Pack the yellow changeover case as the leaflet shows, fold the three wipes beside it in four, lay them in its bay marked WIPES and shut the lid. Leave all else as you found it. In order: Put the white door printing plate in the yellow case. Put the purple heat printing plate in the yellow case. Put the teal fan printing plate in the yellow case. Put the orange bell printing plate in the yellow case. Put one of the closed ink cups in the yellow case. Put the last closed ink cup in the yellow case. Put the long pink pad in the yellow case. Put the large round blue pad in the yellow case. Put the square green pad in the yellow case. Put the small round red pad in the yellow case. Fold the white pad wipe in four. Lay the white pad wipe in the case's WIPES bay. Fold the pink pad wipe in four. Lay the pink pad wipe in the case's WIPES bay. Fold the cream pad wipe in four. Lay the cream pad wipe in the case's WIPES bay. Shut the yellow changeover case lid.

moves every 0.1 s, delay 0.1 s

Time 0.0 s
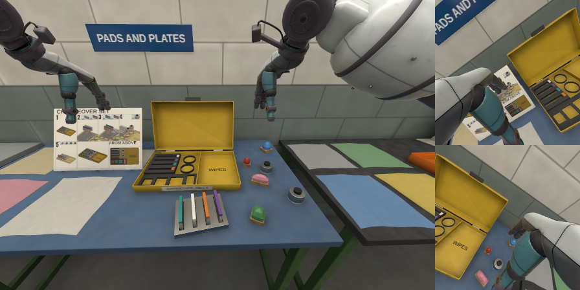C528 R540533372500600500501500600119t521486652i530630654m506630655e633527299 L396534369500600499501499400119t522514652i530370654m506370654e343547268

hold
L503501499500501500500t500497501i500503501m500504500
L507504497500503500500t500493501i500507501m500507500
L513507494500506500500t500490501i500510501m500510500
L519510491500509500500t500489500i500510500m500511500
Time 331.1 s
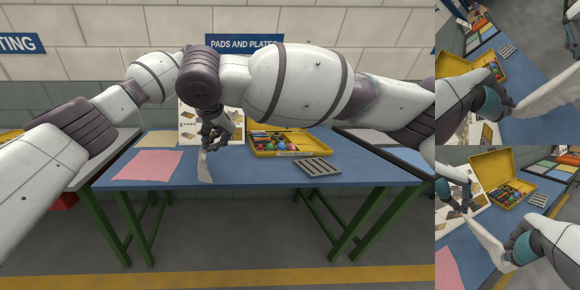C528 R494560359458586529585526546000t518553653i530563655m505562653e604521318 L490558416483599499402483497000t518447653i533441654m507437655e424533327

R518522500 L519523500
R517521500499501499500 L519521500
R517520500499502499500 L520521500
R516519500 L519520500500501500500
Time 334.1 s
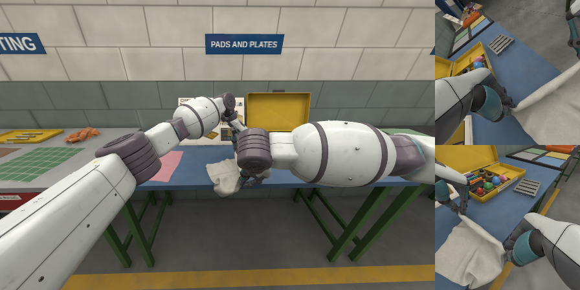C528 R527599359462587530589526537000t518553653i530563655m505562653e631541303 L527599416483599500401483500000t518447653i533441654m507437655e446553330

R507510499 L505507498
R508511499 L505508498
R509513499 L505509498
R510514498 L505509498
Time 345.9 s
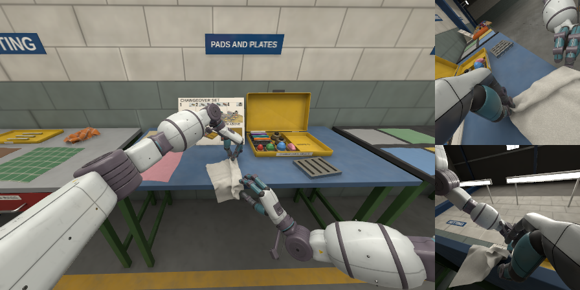C528 R529613364436514576491401511053t521521653i530594654m506594654e651575274 L520607413500600500400500500000t518447653i533441654m507437655e431565327

hold
hold
hold
Rt500504500i500497500m500497500
Rt500505500i500495500m500496500
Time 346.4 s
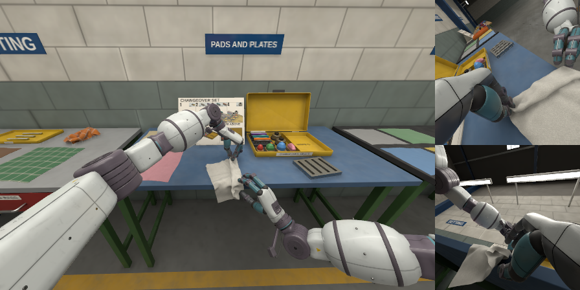C528 R529613365436514576491401511052t521522653i530594654m506594654e650576275 L520607413500600500400500500000t518447653i533441654m507437655e431565327

Rm500496500
Rt500504500i500496500m500496500
Ri500496500m500496500
Rt500503500i500496500m500496500
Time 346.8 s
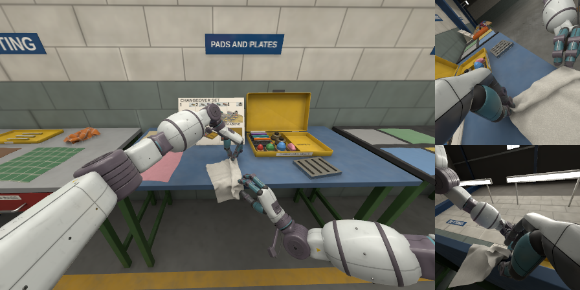C528 R529613365436514576491401511042t521527653i530589654m506589654e650576275 L520607413500600500400500500000t518447653i533441654m507437655e431565327

Rt500503500i500496500m500496500
Ri500496500m500496500
Rt500503500i500496500m500496500
Rt500503500i500496500m500496500
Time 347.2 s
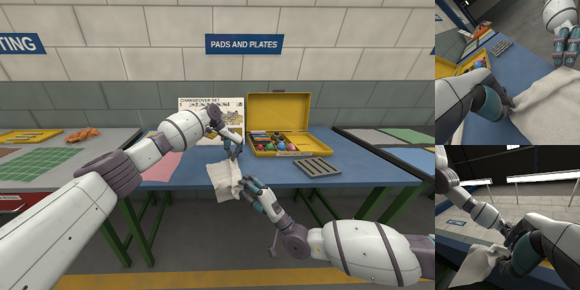C528 R529613365436514576491401511033t522530653i530583654m506584654e650576275 L520607413500600500400500500000t518447653i533441654m507437655e431565327

Rt500503500i500496500m500496500
Rt500503500i500496500m500496500
Rt500503500i500496500m500496500
Rt500504500i500496500m500496500
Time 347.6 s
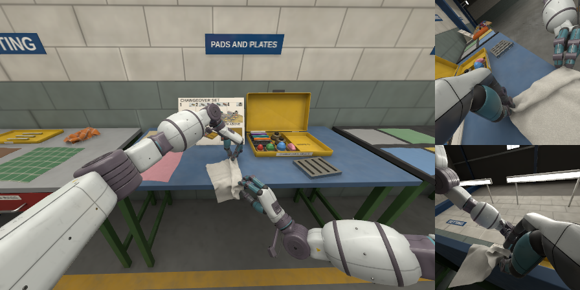C528 R529613365436514576491401511026t522533653i530579654m506579654e650576275 L520607413500600500400500500000t518447653i533441654m507437655e431565327

Rt500504500i500496500m500496500
Rt500504500i500495500m500496500
Rt500504500i500495500m500496500
Rt499504500i500495500m500496500
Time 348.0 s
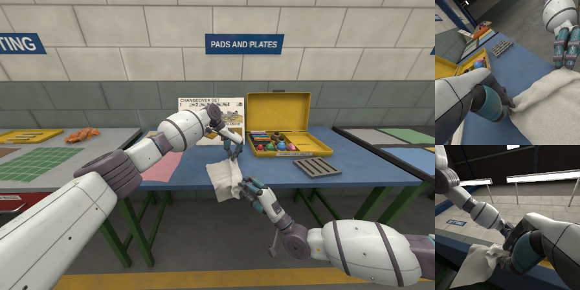C528 R529613365436514576491401511016t522538653i530574655m506574654e650576275 L520607413500600500400500500000t518447653i533441654m507437655e431565327

Rt499504500i500495500m500496500
Rt500504500i500495500m500496500
Rt500504500i500495500m500496500
Rt500504500i500494500m500495500
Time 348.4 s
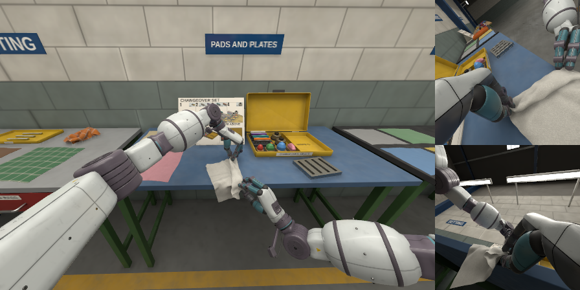C528 R529613365436514576491401511006t521542653i530567655m506570654e650576275 L520607413500600500400500500000t518447653i533441654m507437655e431565327

Rt500505500i500494499m500495500
R500501501t500505500i500494499m500499500
Rt500506500m500500499
R500502501500500500500t500507500
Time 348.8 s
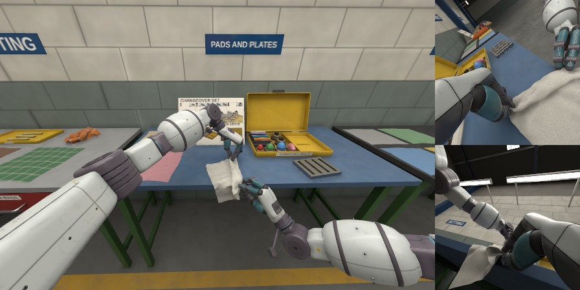C528 R529612365436514576491401510002t521545654i530564655m506569655e650576275 L520607413500600500400500500000t518447653i533441654m507437655e431566327

Rt500508499
Rt501512496i500490496m500495498
Rt503522492i499483494m500490497
Rt504530487i498477490m501488495
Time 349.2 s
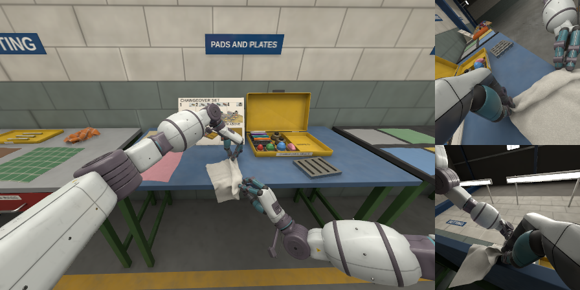C528 R529613365436514576491401510000t521547654i530565656m506569655e650576275 L520607413500600500400500500000t518447653i533441654m507437655e431566327

hold
hold
hold
R500501501t504527489
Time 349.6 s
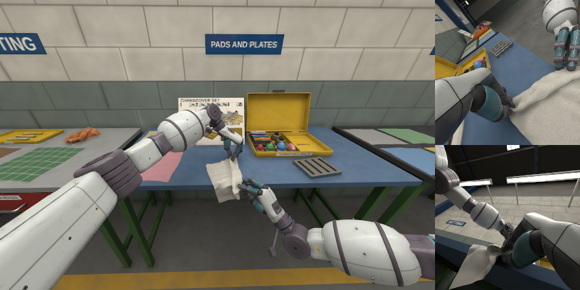C528 R529612365436514576491401510000t521550653i532564656m506567654e650576275 L520607413500600500400500500000t518447653i533441654m507437655e431566327

R500500500
hold
R500500499
R500499499t504522491i496481492m500493496
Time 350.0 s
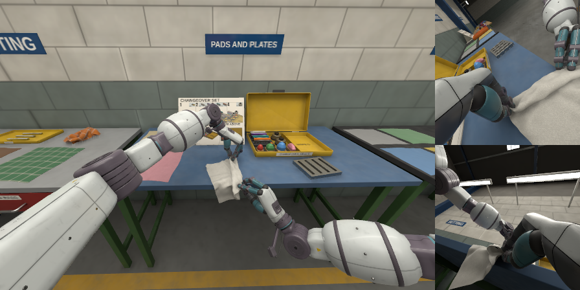C528 R529612365436514576491401510000t520550653i533565656m507566654e651575275 L520607413500600500400500500000t518447653i533441654m507437655e431565327

R500499499t503517494i496484494m500495498
R501499499t503512496i497487495m500497499
R501498499t504509497i500488496m500498499
R500498499t504511497i500487496
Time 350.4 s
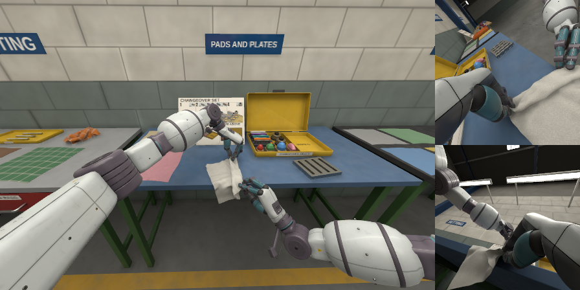C528 R529612364436514576491401510000t518550653i529565656m506566655e651575274 L520607413500600500400500500000t518447653i533441654m507437655e431565327

Rt504512496m500496498
Ri498487495
Rt504512496
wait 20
R500499500499500500500 L500500500
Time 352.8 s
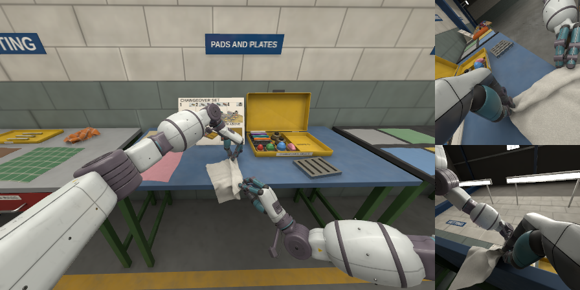C528 R529611364436514576491401510000t518550653i530565656m505565654e651575274 L520607413500600500400500500000t518447653i533441654m507437655e431565327

R500497500498501499500 L500499500
R500494501496502498500 L500496501
R499491501494503496500e506488496 L501494501
R499488500492504495500e508485494 L501492501
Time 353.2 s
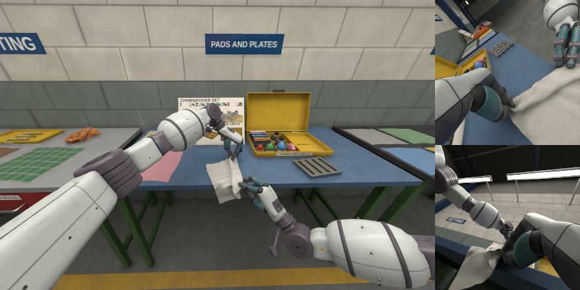C528 R529610364438518576489402515000t518550653i530565656m505565654e652574273 L520606413500600500400500500000t518447653i533441654m507437655e431565327

R498486500491505495500t505514496i500486495 L500491501
R498484500490506494500 L500490501
R498484500489506493500t505516495i499484494m501495498 L501489502
R499484500489505493500t504519493i497483493m501495497 L501489502
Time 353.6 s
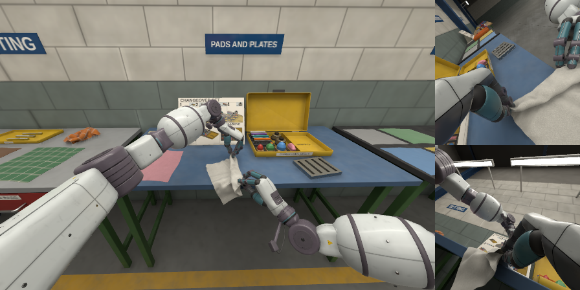C528 R528604365446534577483406529000t519550653i532565656m506565654e655568270 L520602414500600500400500500000t518447653i533441654m507437655e432563327

R499484501489505494500t505521492i497481492m501494497 L501489502
R498483502490505494500t505524490i498479491m500493496e503479502 L501490502
R498483502489505494500t507526489i499477490 L501489502
R498483502488504493500 L501488502
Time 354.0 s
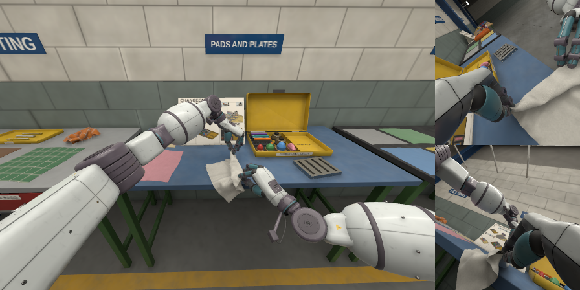C528 R528598365456550574477414545000t518551653i530565656m505565654e657561269 L521598415500600500400500500000t518447653i533441654m507437655e433561328

R498483501488503493500 L501487502
R499482502488503493500 L501486502
R499481503487502492500i495479491 L501485503
R499481503486501492500e496458508 L502484503
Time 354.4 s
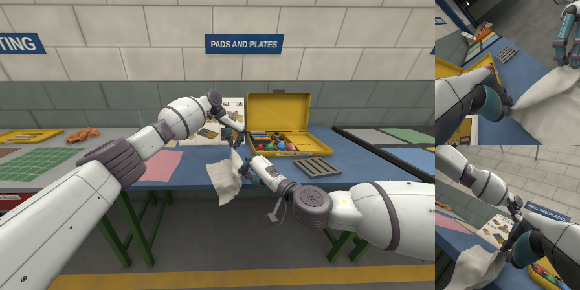C528 R527592366465567566472426560000t519552652i533563655m505563653e657550271 L521592416500600500400500500000t518447653i533441654m507437655e434558329

R499481503486501492500 L502484503
R499481504486501492500 L501484503e504486501
R499481504486501492500 L501484503
R499481504487501492500 L502484503
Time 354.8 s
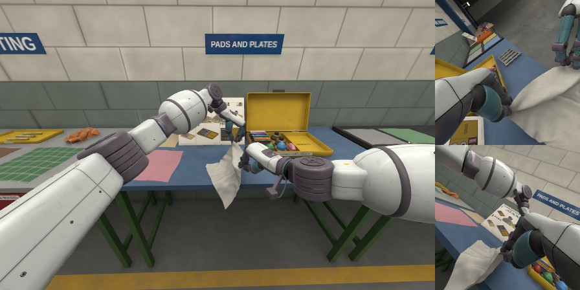C528 R527585367475583549464445575000t518552652i532563655m505563653e654528276 L522584417500600500400500500000t518447653i533441654m507437655e437551329

R499482503488500492500e487463507 L502484503
R499481503489498492500e491472504 L502483503
R500481502490495491500e491477503 L501483502500500501500
R499481501493492491500e493479501 L502482501
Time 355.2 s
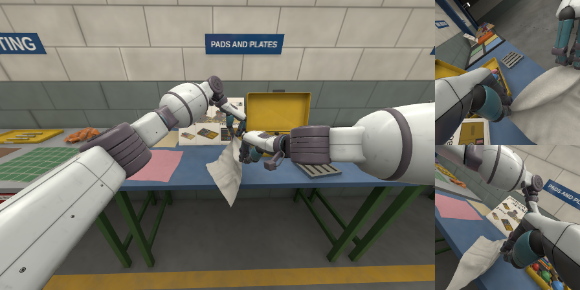C528 R527578367483592536457460581000t518552652i532563655m505563653e651518277 L522578418500600499400500500000t518447653i533441654m507437655e440548330

R498481500495489492500e495485500 L503482501501500501500
R499481500496488492500e496489500 L502483501500500502500
R499480500497487491500e495491502 L502481501500500502500
R499481500497486491500e495495504 L502482501
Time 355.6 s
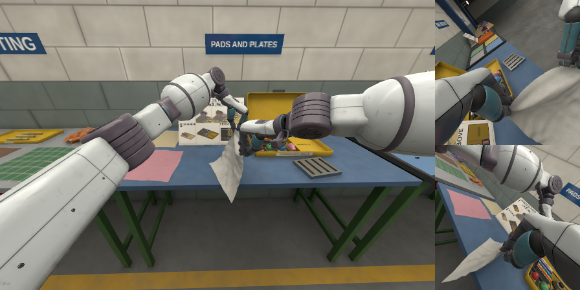C528 R527570367490596528440472575000t518552652i532563655m505563653e648511277 L523570418498600499400498500000t518447653i533441654m507437655e443542330

R498482501497486492500e495499506 L502482502500500501500
R498482501497486492500t506522491i496481492m501495498e496502507 L502482502500500502500
R499482500497486491500t506524490i496479491m501494497e494504510 L503482501
R499482499498486492500t506522492i495482493m501495498e494507511 L502482500501500502500
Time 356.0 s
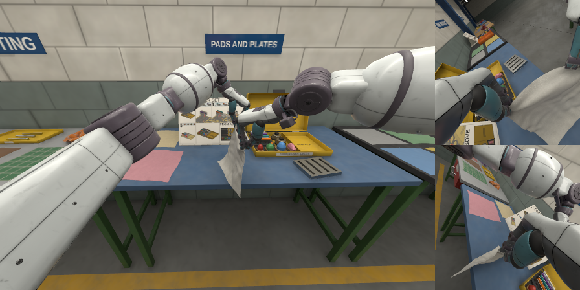C528 R527563367497597523423483561000t517554651i535560654m505563653e646510280 L524563419496600499400496500000t518447653i533441654m507437655e447536330

R498483498500487493500t507520492 L502483500
R499483498502487494500t508521491i496483492m501494497 L502483500500500501500
R499483498503487495500t508518493i497484493m501494497 L502483500500500501500
R500484498503487496500t508512496i497488495m501495498 L502483499
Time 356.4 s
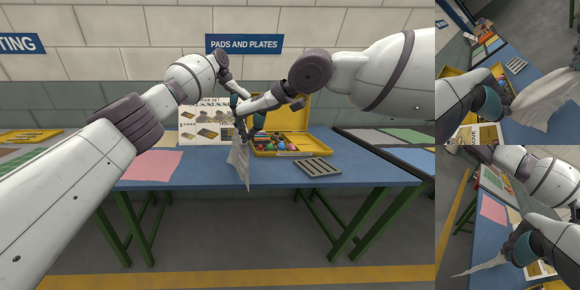C528 R526555366502597524411491544000t516555651i532560654m505565654e644511283 L525555419495600500400495500000t518447653i533441654m507437655e451531329

R500485498504487496500t507513495 L502484499500501501500
R500485498504487496500t506507498i496493498m501497499 L502484500500500501500
R499484498504487496500e497496502 L502484499500500501500
R499485498504487496500e497496502 L502484499
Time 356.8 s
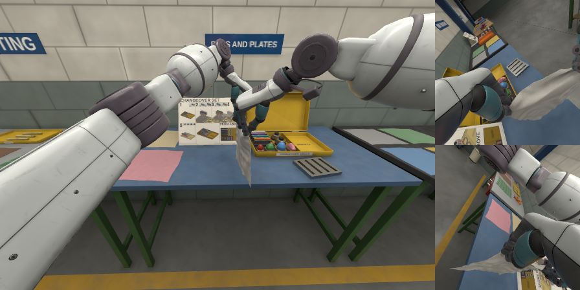C528 R526549366502595530404494526000t515555651i530560654m505566655e644511284 L525549419493600500400493500000t518447653i533441654m507437655e455525329

R499485498504487496500e497496502 L501485499500500501500
R500487498504489496500e497499503 L501488499500500502500
R500489498503491497500e498499502 L502490499
R500493499501494498500 L502493500e506489496
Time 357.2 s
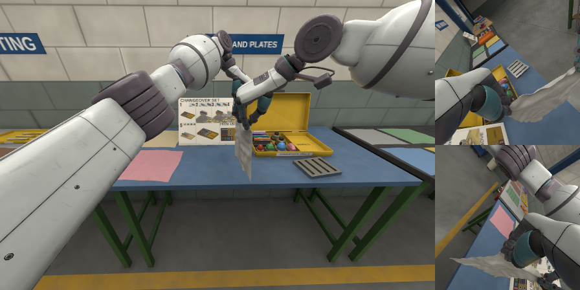C528 R526542365501593537400499506000t515555651i531561654m506566655e642510285 L526542418491600500400491500000t518447653i533441654m507437655e461519327

R500496500501497499500 L500496501e502491497
hold
hold
hold
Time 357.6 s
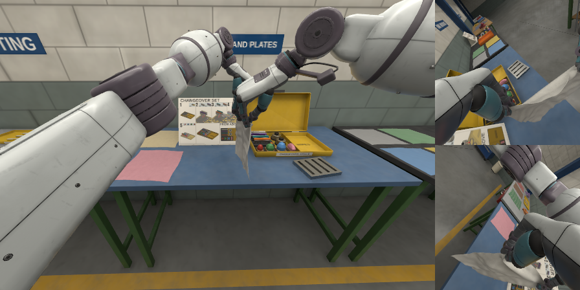C528 R526541365501592538400500504000t515555651i531561654m506566655e642510285 L526541418491600500400491500000t518447653i533441654m507437655e462517327

L500500500
hold
hold
hold
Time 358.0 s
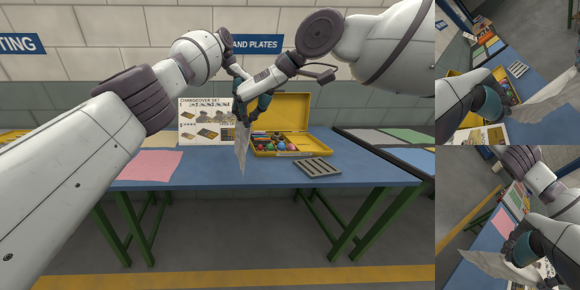C528 R526541365501593538400500504000t515555651i531561654m506566655e642510285 L526541418491600500400491500000t518447653i533441654m507437655e462517326

hold
hold
hold
hold
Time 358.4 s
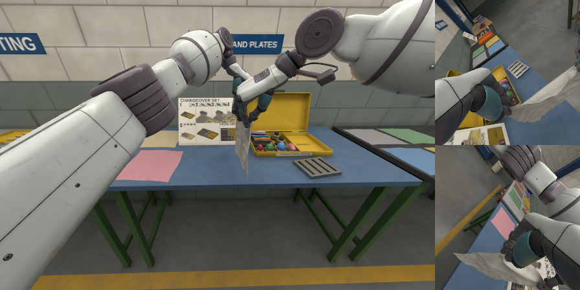C528 R526541365501593538400500504000t515555651i531561654m506566655e642510285 L526541418491600500400491500000t518447653i533441654m507437655e462517326

hold
hold
hold
hold
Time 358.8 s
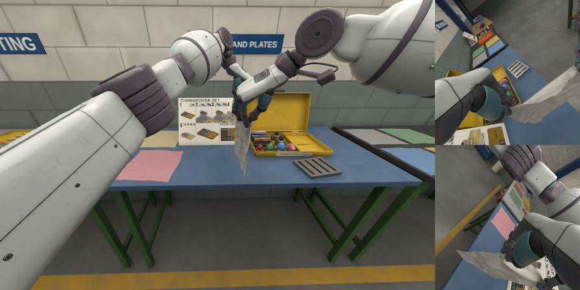C528 R526541365501593538400500504000t515555651i531561654m506566655e642510285 L526541418491600500400491500000t518447653i533441654m507437655e462517326

hold
hold
hold
hold
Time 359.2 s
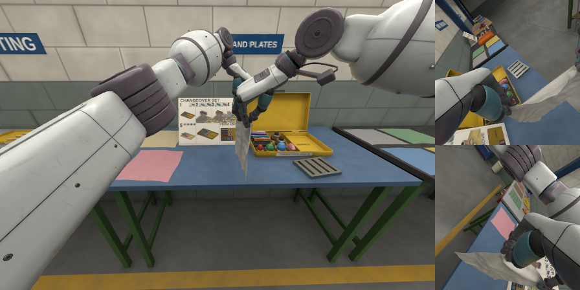C528 R526541365501593538400500504000t515555651i531561654m506566655e642510285 L526541418491600500400491500000t518447653i533441654m507437655e462517326

hold
hold
R498500500 L498500500
R495501500 L495501500
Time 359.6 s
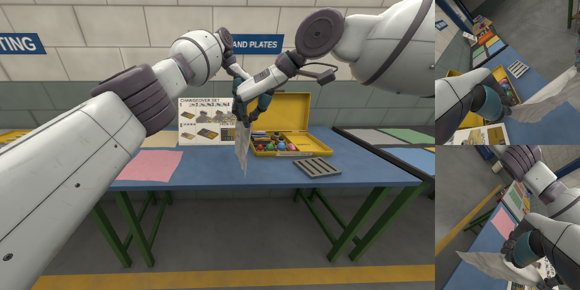C528 R526541365501593538400500504000t515555651i531561654m506566655e642510285 L526541418491600500400491500000t518447653i533441654m507437655e462517326

R490503500 L490502501500500499500
R486505501 L486502501
R481507501 L481503501500500499500e474503501
R478508501 L478503501500500498500
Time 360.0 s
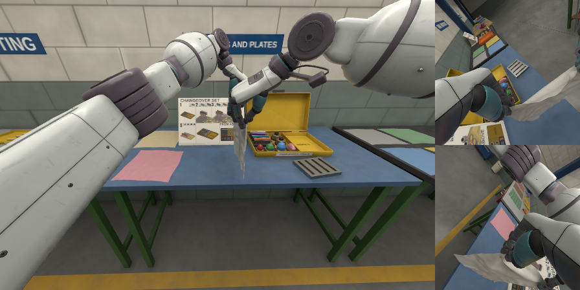C528 R522543365501593538400500504000t515555651i531561654m506566655e640509287 L522542418492600500400492500000t518447653i533441654m507437655e457519327

R476508500e485495513 L475503500
R475508500e485493512 L475503500500500498500
R475508501 L475504501
R475508501 L475504501499500498500
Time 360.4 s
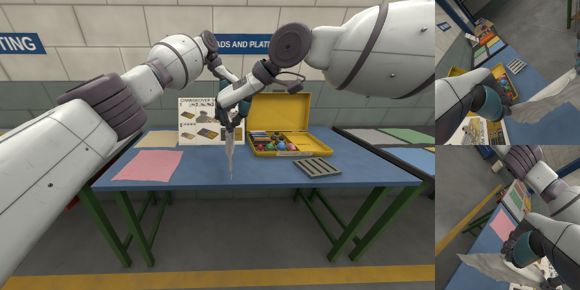C528 R511546365502593538400500504000t515555651i531561654m506566655e634507292 L512543419494600500400494500000t518447653i533441654m507437655e444521328

R476509501 L475504501
R475509500e484495512 L475504501500500498500
R475509500 L475504501
R476508500t507508498i498491497 L475504501500500499500
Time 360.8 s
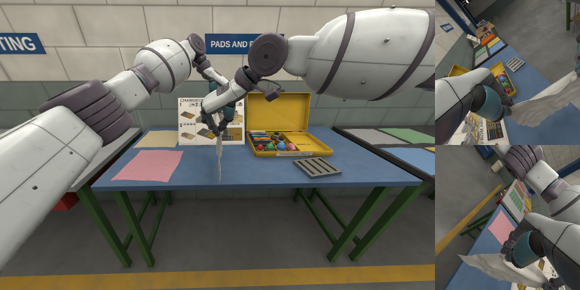C528 R501550366502593538400500504000t515555651i531561654m506566655e627506298 L501545419497600500400497500000t518447653i533441654m507437655e434524328

R476508500t507507498 L476504500500501499500
R476508501e482497512 L475504501500501498500
R477509500500499500500e482496511 L477504501
R479509500e484498510 L479505501499500499500
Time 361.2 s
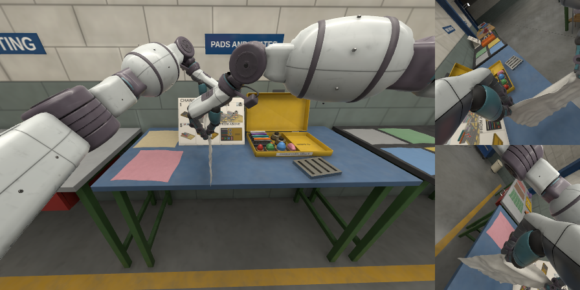C528 R490553366502593538400500504000t515554651i530561654m506566655e620505303 L490547419499600500400499500000t518447653i533441654m507437655e426527327

R485510500e489502508 L485507500500500499500
R492511500t508509497i500491496e494503505 L491509500500500499500
R499512501t508508498i500491497e500502501 L498511500
R504512500e503505500 L504511500
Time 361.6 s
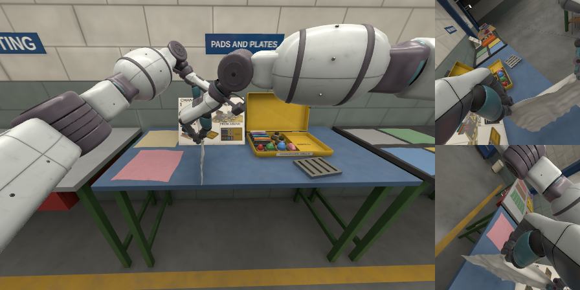C528 R485557366502593538400500503000t515554651i530560654m506566655e615505306 L485550419500600500400500500000t518447653i533441654m507437655e421530326

R507513500e506507499 L507512500
R509514500i498492497 L509514500
R511514500 L511514500
R512515500 L512515500
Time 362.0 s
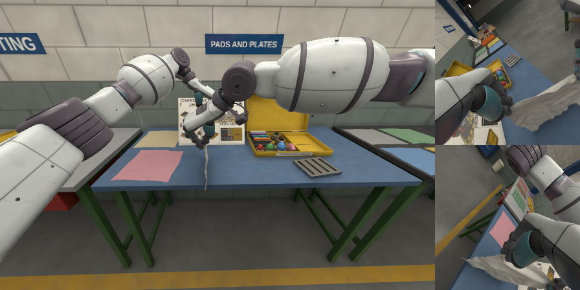C528 R489564366501593538400500503000t515554651i530560654m506566655e618508306 L489556419500600500400500500000t518447653i533441654m507437655e421534327

R514514500 L514514500e503505501
R516514500 L516515500
R517515499 L517514500
R518516500 L518515500
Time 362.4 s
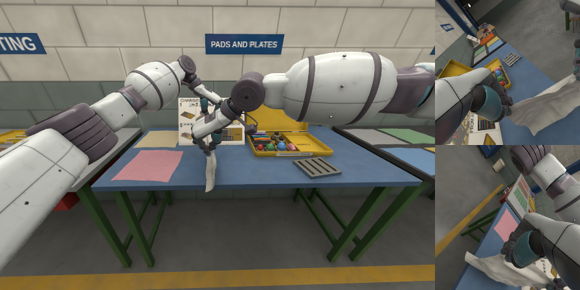C528 R495570366501593538400500503000t515554651i530560654m506566655e624513304 L495563419500600500400500500000t518447653i533441654m507437655e423537327

R518515501e513507492 L518515500
R518515500 L517515500
R517515499 L517515500
R517515500 L518515500
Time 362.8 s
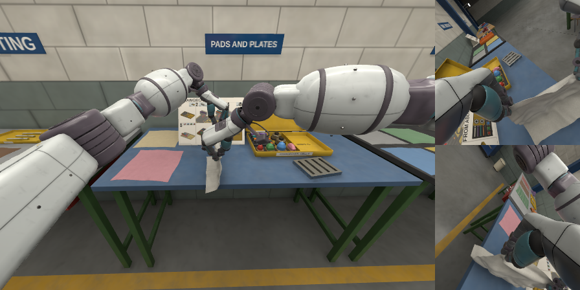C528 R502576366501593538400500503000t515554651i530560654m506566655e628515301 L502568419500600500400500500000t518447653i533441654m507437655e426539328

R517515500 L518515500
R518515500 L517515500e507504501
R518515500 L517515500e506501500
R517516500 L517515499e508501502
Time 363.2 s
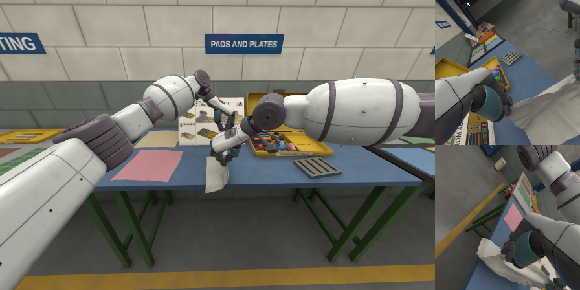C528 R509582366501593538400500503000t515554651i530560654m506566655e633520297 L509575419500600499400500500000t518447653i533441654m507437655e430542329

R517515500 L517514500
R516514500 L516514500
R515512500e509505492 L514512500
R512510500e506503494 L512510500
